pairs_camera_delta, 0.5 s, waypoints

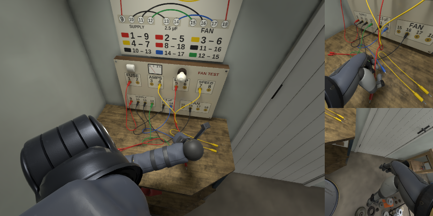R 361 413 390, -7 79 62, 68 -42 60, 96, tips 15 -12 123, 21 106 124, 4 106 125, -13 107 122, -28 104 102. L 123 172 721, 42 43 80, 69 42 -58, 7, tips 18 -31 106, 18 -63 108, 6 -44 74, -10 -41 66, -21 -39 59. Base. Head 49 46. Camera 728, 0 -70 -72

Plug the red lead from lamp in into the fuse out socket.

R: position x=+0 y=+0 z=+0 thumb thumb_x=+0 thumb_y=+0 thumb_z=+0 ring ring_x=+0 ring_y=+0 ring_z=+0 | L: position x=+3 y=+7 z=-25 rotation rx=+1.3 ry=+22.8 rz=+24.7 grip=-1 thumb thumb_x=+0 thumb_y=+0 thumb_z=+0 index index_x=+0 index_y=+0 index_z=+0 middle middle_x=+0 middle_y=+0 middle_z=+0 ring ring_x=+0 ring_y=+0 ring_z=-1 little little_x=+0 little_y=+0 little_z=+0 | head pan=-0.1 tilt=+0.0
